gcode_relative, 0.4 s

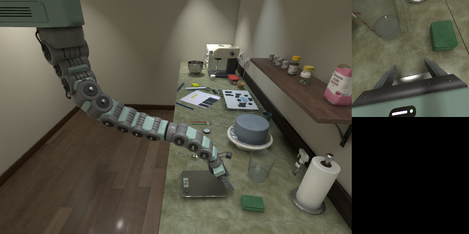R 822 -54 942, 55 4 -84, 8 -100 1, 84. Base. Camera 600 -779 1727, -6 86 -50, 100 7 0

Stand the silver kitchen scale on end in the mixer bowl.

G91 G1 X0.0 Y0.5 Z-2.0
M100 (base) 0.0 -0.3 0.0
